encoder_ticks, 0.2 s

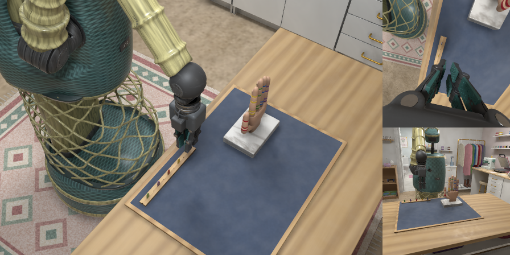R joints 165 -1 -11 122 4 -43 87, 584 -307 153, 0 -1 -100, 98 -17 0, 13. Torso joints 467. Camera 911 -982 1168, -26 56 -79, 90 43 1
3925,2037,1924,3441,2097,1558,3033,13,467

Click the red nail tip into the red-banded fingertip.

3907,2067,1887,3484,2072,1625,3007,11,467
